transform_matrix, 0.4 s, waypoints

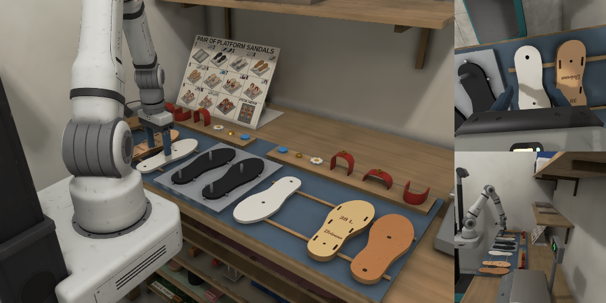R 391 216 824, 0 0 -100, 10 100 0, 71. Base. Camera -320 -633 1390, 68 56 -48, 62 -78 -3
matrix: -0.995 0.095 0.005 0.391 0.095 0.995 -0.001 0.216 -0.005 -0.001 -1.000 0.824; gripper: 0.071
base: 0.000 0.000 0.000

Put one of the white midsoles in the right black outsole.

matrix: -0.995 0.095 0.006 0.391 0.095 0.995 -0.001 0.216 -0.006 0.000 -1.000 0.790
